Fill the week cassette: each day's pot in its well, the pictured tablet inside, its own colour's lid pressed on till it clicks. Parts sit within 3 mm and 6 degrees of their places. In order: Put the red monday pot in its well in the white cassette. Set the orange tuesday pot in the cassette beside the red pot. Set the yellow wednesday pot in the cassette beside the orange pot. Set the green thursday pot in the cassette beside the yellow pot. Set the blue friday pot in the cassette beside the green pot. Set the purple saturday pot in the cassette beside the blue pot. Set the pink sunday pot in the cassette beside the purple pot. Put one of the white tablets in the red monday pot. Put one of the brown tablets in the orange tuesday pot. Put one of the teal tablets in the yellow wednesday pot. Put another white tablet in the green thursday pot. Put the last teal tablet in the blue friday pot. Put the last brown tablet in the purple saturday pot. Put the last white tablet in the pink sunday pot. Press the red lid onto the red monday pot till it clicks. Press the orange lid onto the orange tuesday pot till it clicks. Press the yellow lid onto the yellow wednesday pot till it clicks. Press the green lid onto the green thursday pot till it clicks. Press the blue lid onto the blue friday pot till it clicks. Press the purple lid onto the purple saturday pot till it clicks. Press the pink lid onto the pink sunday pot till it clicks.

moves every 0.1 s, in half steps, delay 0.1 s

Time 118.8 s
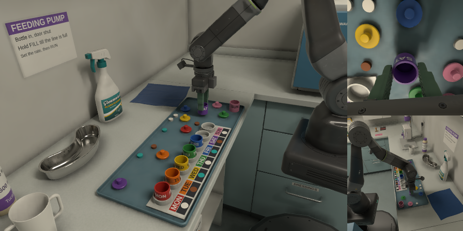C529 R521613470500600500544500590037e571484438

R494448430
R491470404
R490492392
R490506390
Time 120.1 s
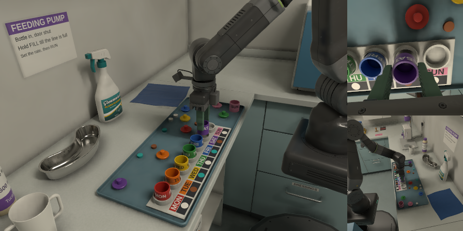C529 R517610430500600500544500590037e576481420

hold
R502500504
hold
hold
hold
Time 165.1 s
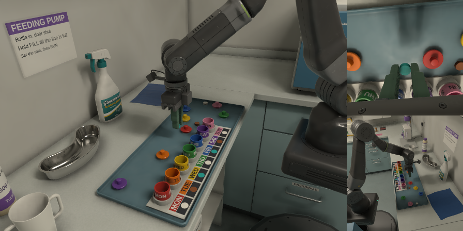C529 R498609431500600501544500590016e565487420

R553488447
R538496464
R523502479
R512504491
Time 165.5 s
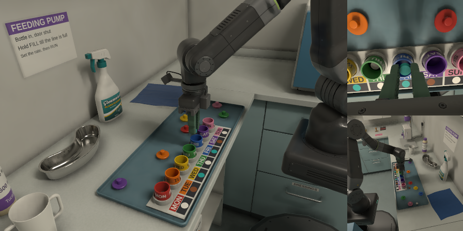C529 R510607419500600501544499590016e574482415

hold
hold
hold
R500510500
R500518500
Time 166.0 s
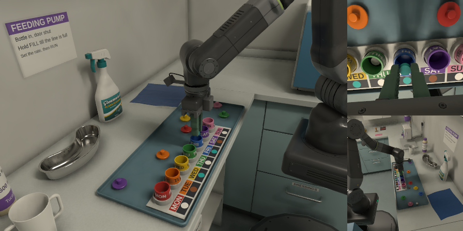C529 R511608418500600500544500590016e574482415

R502520500
R502514500500500502510
R502506500500500502505
hold
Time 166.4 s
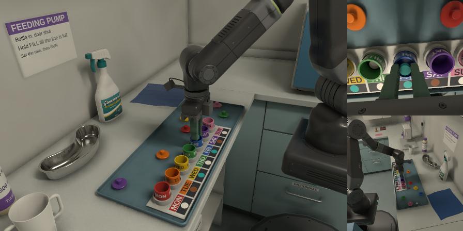C529 R511612418500600500544500590016e572483414

hold
hold
hold
hold
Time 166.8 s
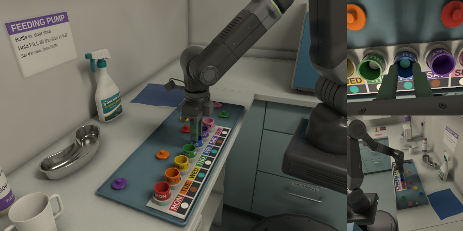C529 R511612418500600500544500590021e572484414

hold
hold
R502492506
R503482514500500500505
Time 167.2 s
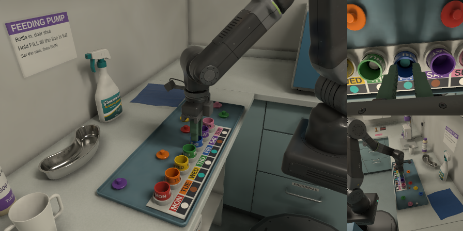C529 R511612418500600500544500590021e572484414

R506478536
R507482558
R508490580
R511498592
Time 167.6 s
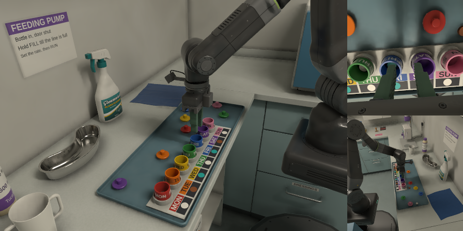C529 R511608427500600500544500590026e574482418

R511504596
R511510594500500500500
R508520580
R507528564
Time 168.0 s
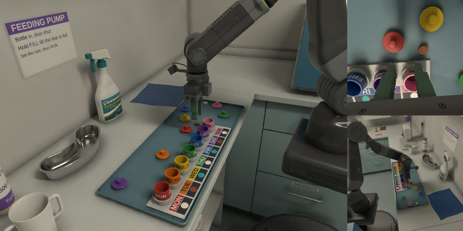C529 R513610447500600499544501590026e573482426

R506528538
R505522516
R502512504
hold
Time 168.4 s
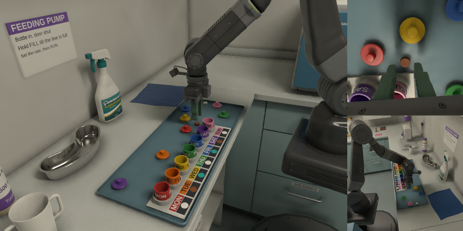C529 R514615454500600500544500590026e568485430

R502498500
hold
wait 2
R502514500
R502528500
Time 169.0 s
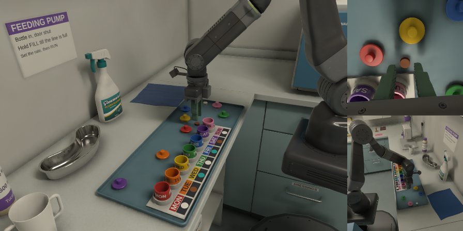C529 R514615454500600500544500590026e568485430

R500528500
R500520500
R502510500
hold
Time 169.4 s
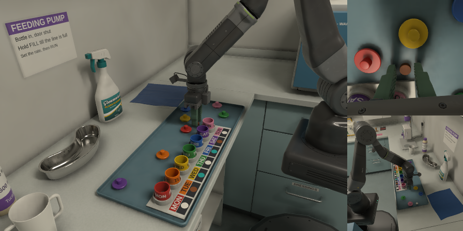C529 R514621454500600500544500590026e564487431

hold
R502498500500500500497
hold
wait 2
R502498500500500500497
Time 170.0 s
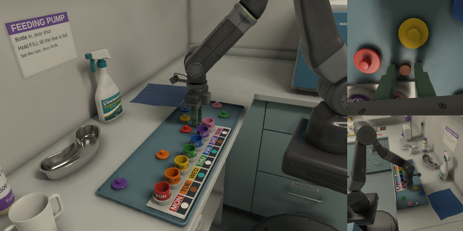C529 R514621454500600500544500590024e563488431

hold
R502498500500500500497
hold
R502500500500500500497
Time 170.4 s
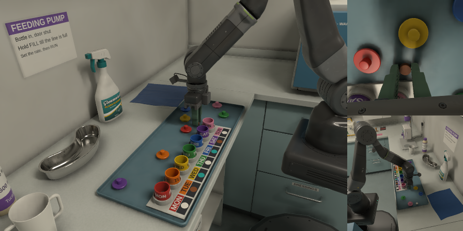C529 R514621454500600500544500590018e563488431

hold
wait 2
R502488500
R502474498
R503452488
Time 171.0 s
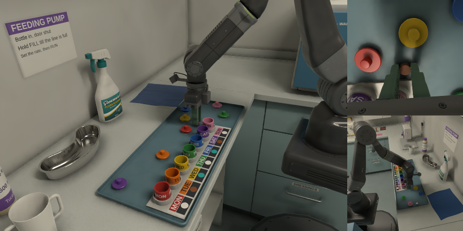C529 R514620454500600500544500590016e564487431

R506438472
R509440445
R512452423
R512472415
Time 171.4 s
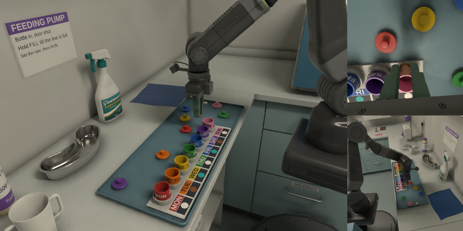C529 R515608445500600500544500590016e574482427

R510490423
R507506450
R505514474
hold
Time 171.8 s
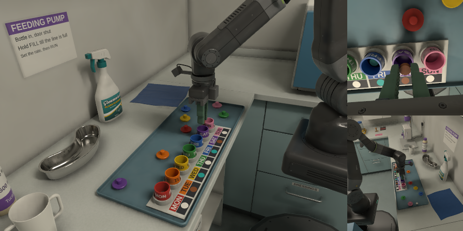C529 R517607431500600501544499590016e579480421

R502502498
hold
hold
R502510502
R502520502
